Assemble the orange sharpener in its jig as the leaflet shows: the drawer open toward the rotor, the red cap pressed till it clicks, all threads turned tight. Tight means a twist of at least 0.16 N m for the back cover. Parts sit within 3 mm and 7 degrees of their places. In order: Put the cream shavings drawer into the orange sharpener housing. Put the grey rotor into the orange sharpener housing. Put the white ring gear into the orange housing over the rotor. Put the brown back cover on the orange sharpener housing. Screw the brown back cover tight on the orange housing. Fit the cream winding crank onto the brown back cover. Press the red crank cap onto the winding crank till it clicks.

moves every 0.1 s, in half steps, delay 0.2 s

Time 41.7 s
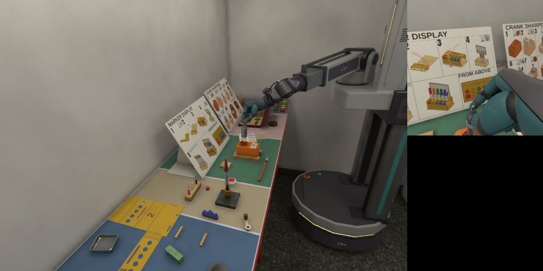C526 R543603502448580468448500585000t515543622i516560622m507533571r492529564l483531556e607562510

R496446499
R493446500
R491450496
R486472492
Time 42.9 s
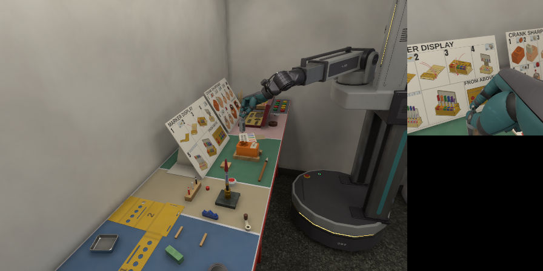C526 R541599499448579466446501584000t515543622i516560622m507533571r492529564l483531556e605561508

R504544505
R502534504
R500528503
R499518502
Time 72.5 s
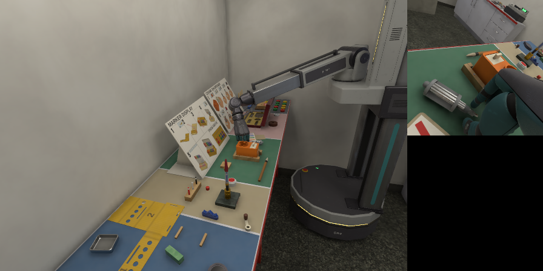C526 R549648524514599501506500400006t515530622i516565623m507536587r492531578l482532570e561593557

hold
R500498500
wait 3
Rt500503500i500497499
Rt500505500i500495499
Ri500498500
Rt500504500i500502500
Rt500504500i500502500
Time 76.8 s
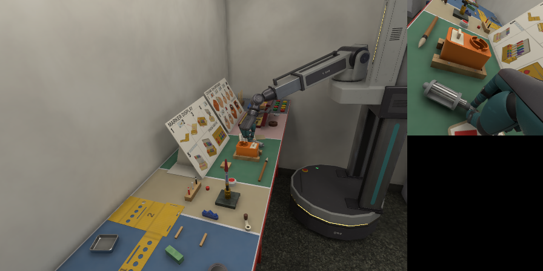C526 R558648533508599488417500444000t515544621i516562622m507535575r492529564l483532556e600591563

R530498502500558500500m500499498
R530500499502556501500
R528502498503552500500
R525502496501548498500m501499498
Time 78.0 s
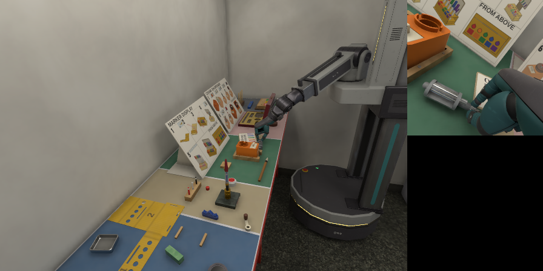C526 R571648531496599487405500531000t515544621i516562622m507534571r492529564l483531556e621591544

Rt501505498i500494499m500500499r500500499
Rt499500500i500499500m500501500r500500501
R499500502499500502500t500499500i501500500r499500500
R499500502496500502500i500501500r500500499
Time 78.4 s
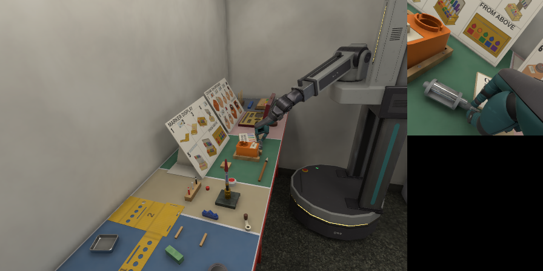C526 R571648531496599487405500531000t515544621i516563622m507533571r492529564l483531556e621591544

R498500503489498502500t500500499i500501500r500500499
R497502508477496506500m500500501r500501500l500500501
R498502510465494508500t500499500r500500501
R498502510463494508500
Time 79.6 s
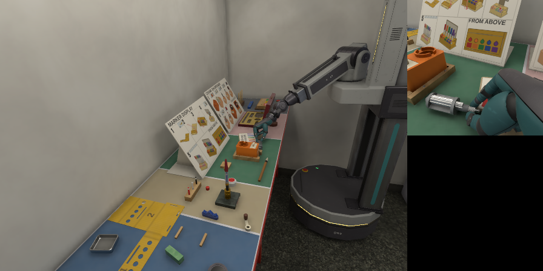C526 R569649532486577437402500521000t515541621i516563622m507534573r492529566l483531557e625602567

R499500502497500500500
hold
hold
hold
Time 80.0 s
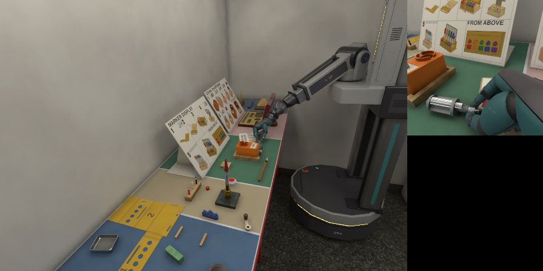C526 R569649532486574434402500521000t515541622i516563622m507534573r492529566l483531557e625602568

Ri500499499
hold
Rt500502499i500499499
Rt501502499i500499500
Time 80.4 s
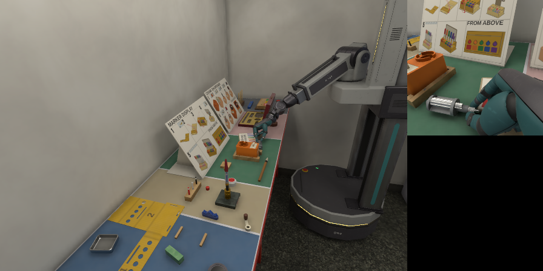C526 R569649532486574434402500521000t515541622i516563622m507534573r492529566l483531557e625602568

hold
Rt501503499i500503501m499502513r499502512l499501513
Rt501510496i501496499m499501510r499501508l500500510
Rt502516493i502487497m500500503r500501501l501500504
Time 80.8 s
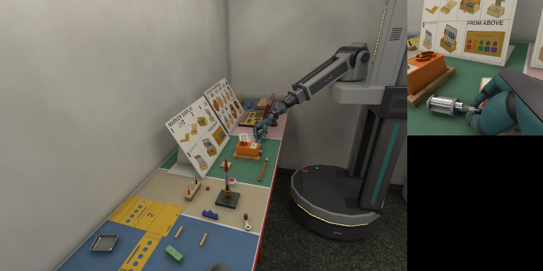C526 R569649532486574434402500521000t515542621i516563622m507534573r492529566l483531557e625602568

Rt502517492i502486496m500499496r500499496l501500496
Rt501515493m500499496r500499496l501500496
Rm500499496r500499496l501500496
Rm501499496r500499496l501500496
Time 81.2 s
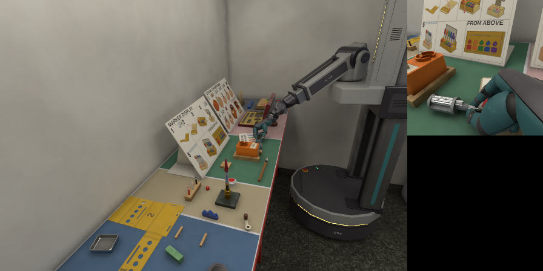C526 R569649532486574434402500521000t516545620i516563622m506535577r492529571l483531562e625602568

Rm501499496r500499496
Rm500499496r500500496l500500498
R500496500504500498500
R501490498511500498500
R500484497518500498500m500499497r500500497
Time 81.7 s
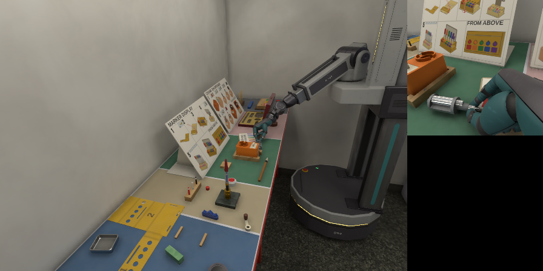C526 R569649532486574435402500521000t516545620i516563622m507534573r492528566l483531558e625602568

R498480496524500497500
R497476493529500496500
R497474493532500496500
R497474490535500495500
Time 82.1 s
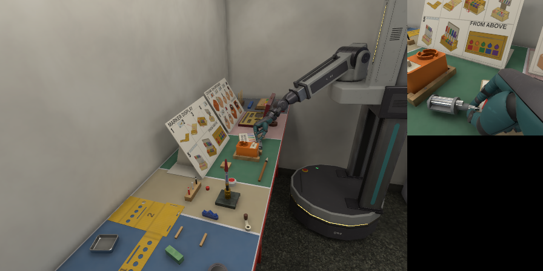C526 R569646531488583446402499521000t516546620i516563622m507533571r492528565l483531557e625595562

R497474490538500495500
R496472488541500494500
R496472485543500494500
R495476482543500494500
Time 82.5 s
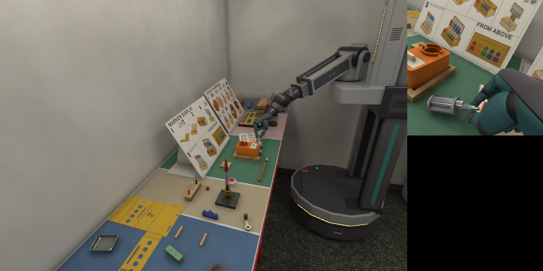C526 R569640530491595470402498521000t516546620i516563622m507533571r492528564l483531557e622586551

R497478481545500495500
R497478481546498493500
R496478478546498493500
R496480478546500493500
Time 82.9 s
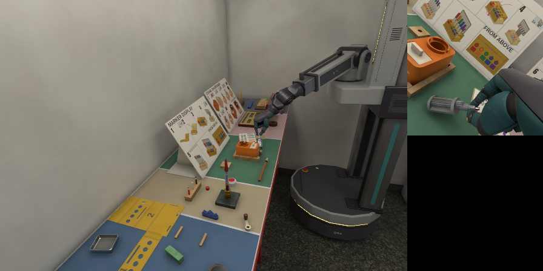C526 R569635527496600502402495520000t516546620i516563622m507533571r492528564l483531557e619580535

R496484478545500492500
R495486479543500494500
R496490478541500494500
R498494479539500493500
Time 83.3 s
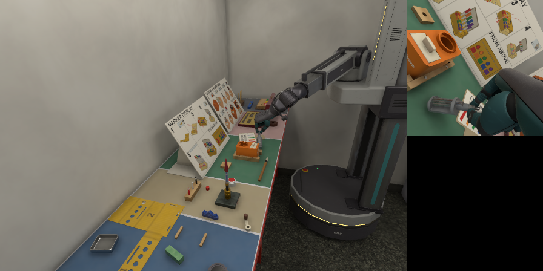C526 R568631524501594534402494518000t516546620i516563622m507533571r492528564l483531557e615579518

R495496482538500495500
R496498485535500495500
R498500486531500495500
R496502488525500496500
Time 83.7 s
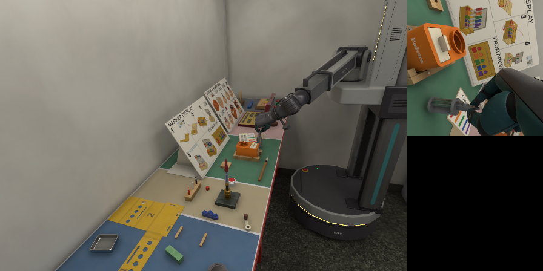C526 R567629520505580559402493517000t516546620i516563622m507533571r492528564l483531557e611583504

R497502490522500496500
R497502493517500497500
hold
hold
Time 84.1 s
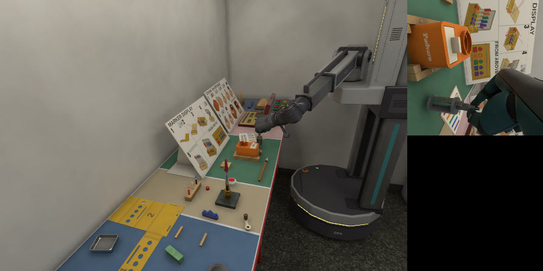C526 R567629518507568573401494515000t516546620i516563622m507533571r492528564l483531557e609588496

hold
hold
hold
R498500503
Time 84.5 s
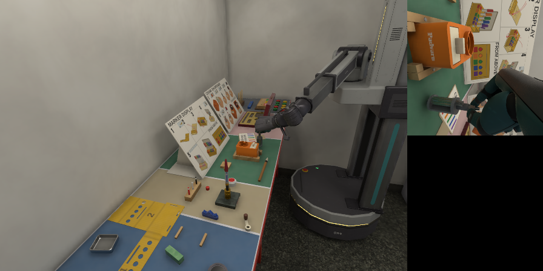C526 R567629517507567574401494515000t516546620i516563622m507533571r492528564l483531557e609588496

hold
hold
hold
R499488502
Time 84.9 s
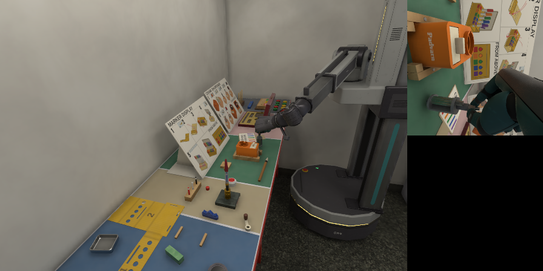C526 R567629518507567574401494515000t516546620i516563622m507533571r492528564l483531557e609588496

R497474500500498500500t503513494i502486496l501500500
R489454495500494500500
R479440488500490500500
R469432478499484502500
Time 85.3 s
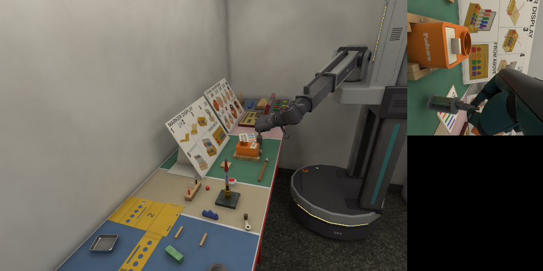C526 R567626517507567574401494514000t516545620i516563622m507533571r492528564l483531557e609584496

R462434471499476502500
R457436467499472502500
R451440466500472503500
R448452463500472503500
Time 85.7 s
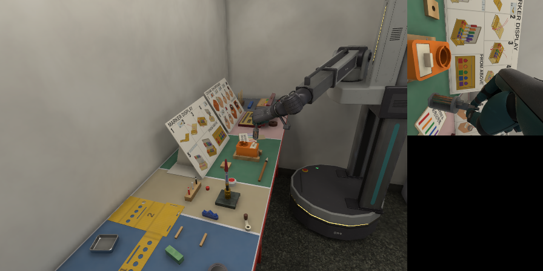C526 R559612512496567574400493501000t517545620i516563622m507533571r492528564l483531556e607572494

R445466459499472502500
R450496463499474502500
R461524473499478502500
R476538486499484502500
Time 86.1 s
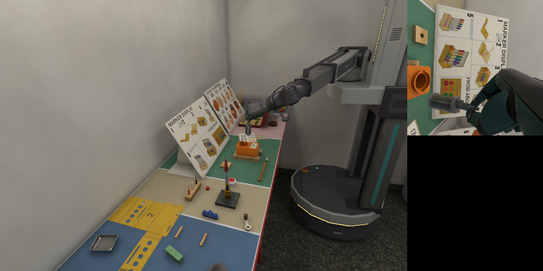C526 R548603503481567572402493481000t517545620i516563622m507533571r492528564l483531556e602567492

R489540495499488502500
R497534500
R499522502t501513494
hold
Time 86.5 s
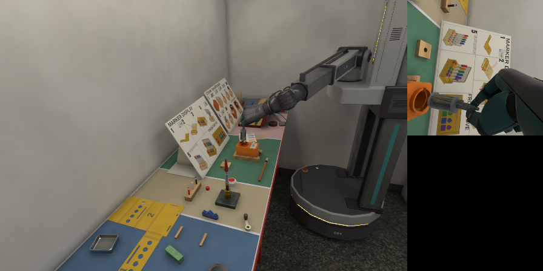C526 R543610500473567570405492471000t517545620i516563622m507533571r492528564l483531556e601573493

hold
hold
R498500503500502497500
R498502503501504496500
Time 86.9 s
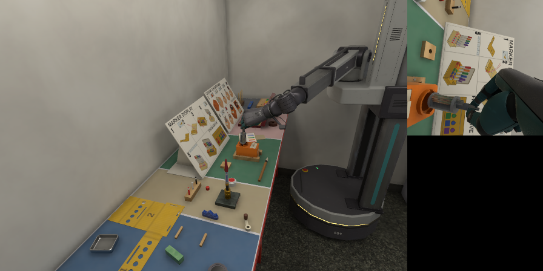C526 R543612500473567569405491471000t517545620i516563622m507533571r492528564l483531556e601574493

R498502503501504496500
R498504503500506493500
R497504505
R498506503501504496500
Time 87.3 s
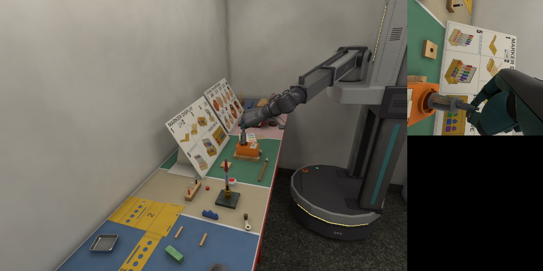C526 R543613500475567570404494472000t517545620i516563622m507533571r492528564l483531556e600574492

R498506503
R499506502
hold
hold
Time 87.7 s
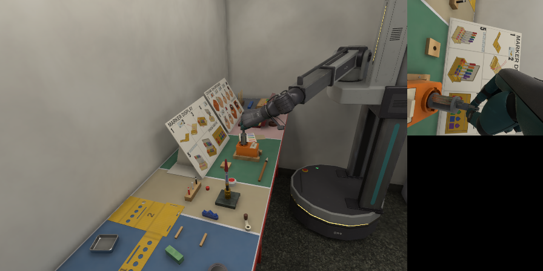C526 R543614500480568571403497475000t517545620i516563622m507533571r492528564l483531556e598575491

hold
R498500503
R498502503
R498504503
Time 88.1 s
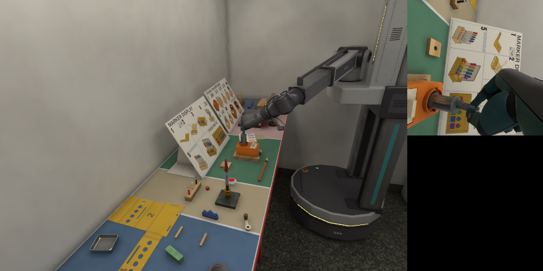C526 R543614500480568571403497475000t517545620i516563622m507533570r492528564l483531556e598575491

R499504502
R499504502t500513494
R499504502
R499504502
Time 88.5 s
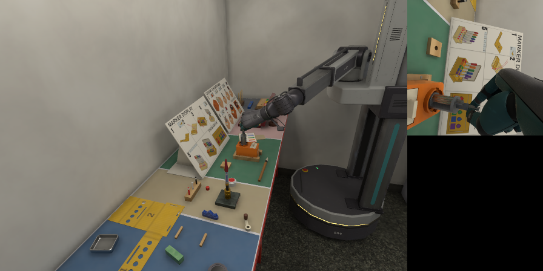C526 R543615500480568571403497475000t517545620i516563622m507533570r492528564l483531556e598576491

R498506503
R498508503
R499508502
R499510502
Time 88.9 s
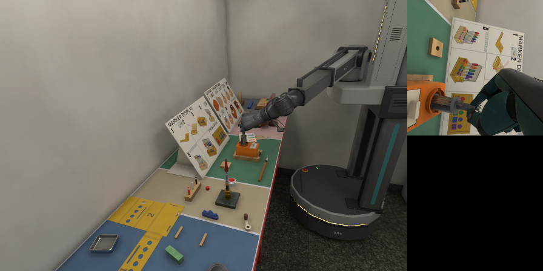C526 R543617501480568571403497475000t516545620i516563622m507533570r492528564l483531556e598577491

R499510502
R499512502
R499512502
R499512502
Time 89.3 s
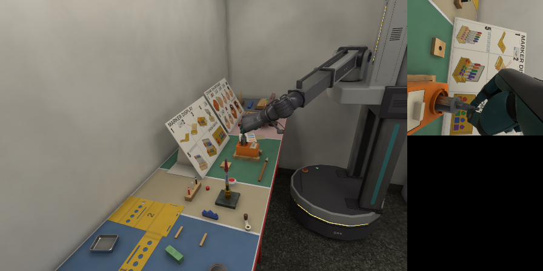C526 R543619500480568571403497475000t516545620i516563622m507533570r492528564l483531556e598579491

R498510503
R499510504
R500510503
R499510502
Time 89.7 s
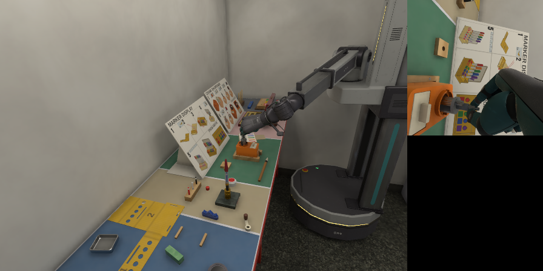C526 R543622500480568571403497475000t516545620i516563622m507533570r492528564l483531556e598581491

R499510502
R498512503
R499512502
R499510502
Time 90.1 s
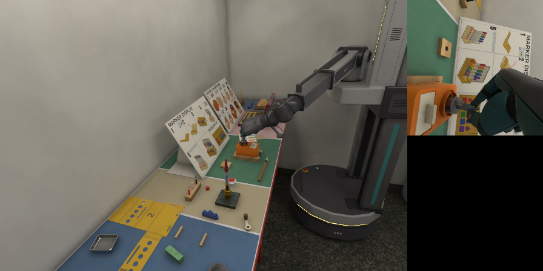C526 R543624500480568571403497475000t516545620i516563622m507533570r492528564l483531556e598583491

R499506502
R498504503
R498504503
R500506503
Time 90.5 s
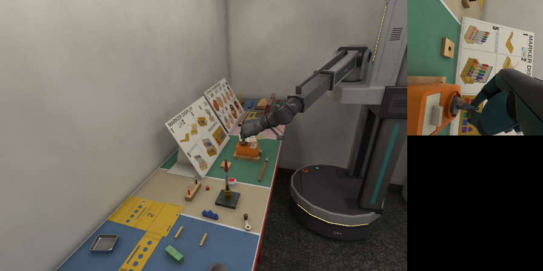C526 R543626500480568571403497475000t516545620i516563622m507533570r492528564l483531556e598585491

R500506503
R499506502
R499506502
R499506502
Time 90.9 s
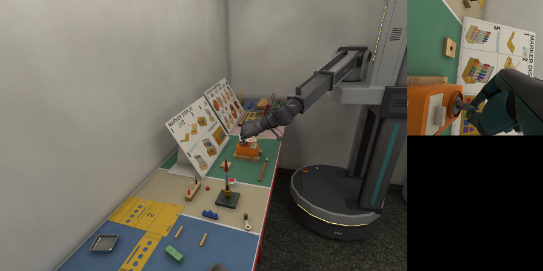C526 R543627500480568571403497475000t516545620i516563622m507533570r492528564l483531556e598586491

R499504502
R498504503
hold
hold
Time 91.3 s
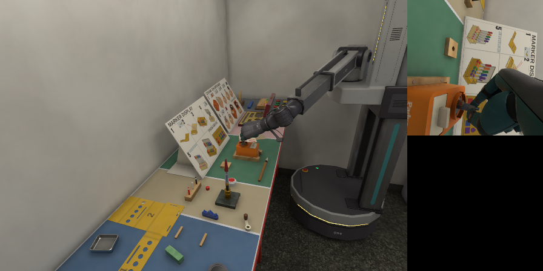C526 R543629500480568571403497475000t516545620i516563622m507533570r492528564l483531556e598587491

R499500502
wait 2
Rt501507497i501493498r500500499
R499500502497500500500t501500500i501500500m501500500r500500501
R499500502496500499500t500499500i500501500m499500500r499500500
Rm499500500r500500499
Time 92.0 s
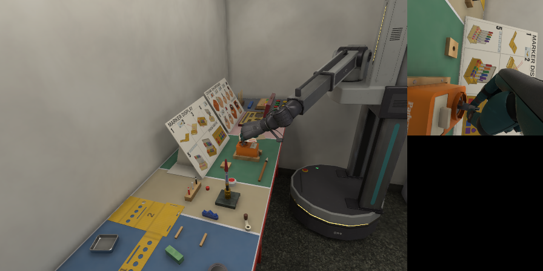C526 R543629500480568571403497475000t516545620i516564622m507533571r492528564l483531556e598587491

Rt500499500i499500500m499500500r500500499
R498496503502500501500t500499500i500501500m501500500
R499476504t500494500i500505501m501500501r500500501l500500501
R500454507503500500500t500486501i500512501m500501503r500501506l500500502
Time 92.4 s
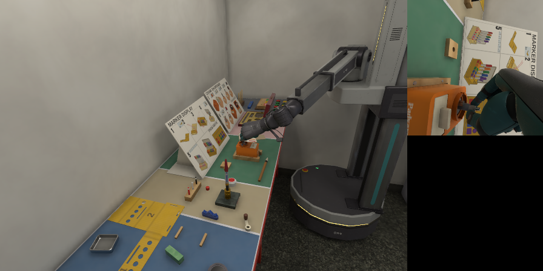C526 R543629500480568570403496475000t516543621i516565622m506533571r492528565l483531556e598587491

R497428532500496500500t499479501i499516500m500500508l499500506
R494414564497492498500t499478501i499516499m500500509r499502509l499501510
R496418600494490498500t499482501i499514499m500502510r499502507l499501507
R497436623494488498500t500488500i500509499m499503508r499502506l500501506
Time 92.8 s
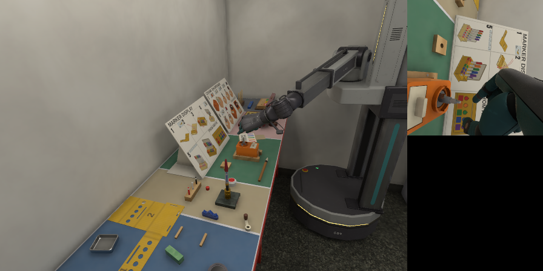C526 R542615507478569569404497473019t515523622i515582623m507533578r492529572l482531562e599575499

R500452636494488498500i500504500l500501505
R504464642492486497500m500501503
R505474640492486497500i500498500
R507478644492484497500i500497500
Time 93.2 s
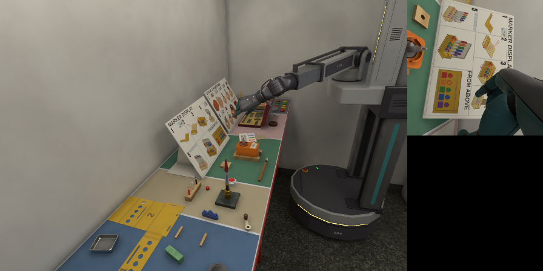C526 R543604533473573563407497464037t515512622i515590622m506536586r491531578l482532569e603564528

R510482646493484495500
R513484646492484494500i500498500
R514486644492484494500i500498501
R514490644492484494500i500497501
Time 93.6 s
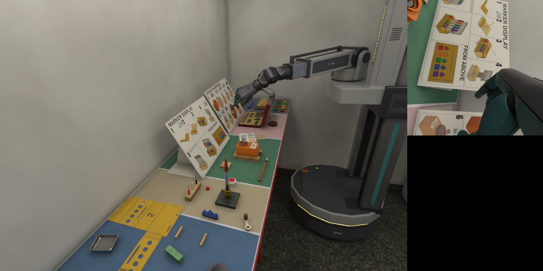C526 R546600563468577555412497453035t515511622i515587622m506536586r491531578l482532570e608559559

R516492645493484495500
R517494646493484495500
R518496645493484493500
R518498642493482493500
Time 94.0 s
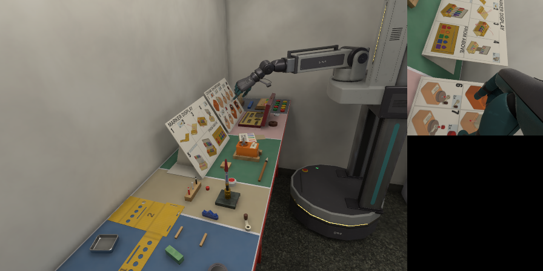C526 R550599593465581546418497443034t515512622i515584623m506536586r491531578l482532570e613556590

R520498643494482491500
R521500641494484491500
R521502644494484491500
R521502644496484492500
